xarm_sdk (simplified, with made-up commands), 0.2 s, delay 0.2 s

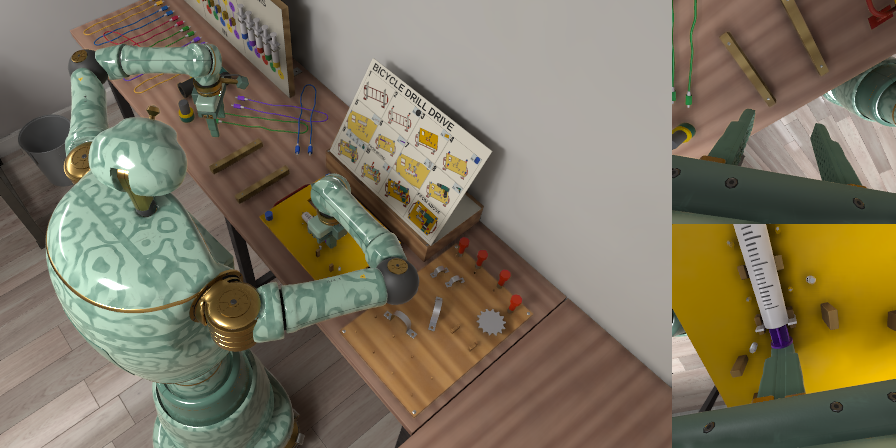R 418 -117 91, -1 0 -100, 99 -10 -1, 0. L 405 302 227, 0 0 -100, -78 -63 0, 60. Base. Camera -130 -698 1349, 39 40 -83, 71 -70 0
right.set_servo_cartesian([418.0, -117.3, 90.9, -179.7, 0.1, 84.2])
right.set_gripper_position(0)
left.set_servo_cartesian([405.3, 301.8, 226.5, 179.9, -0.2, -50.9])
left.set_gripper_position(466)
base.move(0.0, 0.0, 0.0)

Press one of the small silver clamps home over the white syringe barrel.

right.set_servo_cartesian([417.7, -119.4, 91.6, -179.7, 0.1, 84.1])
right.set_gripper_position(1)
base.move(0.0, -0.1, 0.0)
